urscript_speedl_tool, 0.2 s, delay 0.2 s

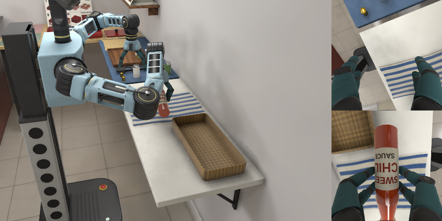R -13 618 1175, 11 99 -7, -99 10 -14, 42, tips 19 -29 130, 19 29 131, -19 27 131, -19 -26 130. L -166 568 1461, 0 100 1, 100 0 -5, 112, tips 19 66 131, 19 -66 131, -19 -66 131, -19 66 131. Base. Camera 730, 1 50 87, 100 -1 0

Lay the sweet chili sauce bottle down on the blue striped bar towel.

speedl(in_tool([-0.185, -0.015, 0.007, -0.10, 0.42, -0.21]), a=5) # right
rq_move(194) # right
set_thumb([0.000, 0.000, 0.000]) # right
set_index([0.000, 0.000, 0.000]) # right
set_middle([0.000, 0.000, 0.000]) # right
set_ring([0.000, 0.000, 0.000]) # right
speedl(in_tool([-0.010, -0.030, 0.034, 0.00, 0.01, -0.50]), a=5) # left
rq_move(0) # left
set_thumb([0.000, 0.000, 0.000]) # left
set_index([0.000, 0.000, 0.000]) # left
set_middle([0.000, 0.000, 0.000]) # left
set_ring([0.000, 0.000, 0.000]) # left
set_base([0.000, 0.000, 0.00])
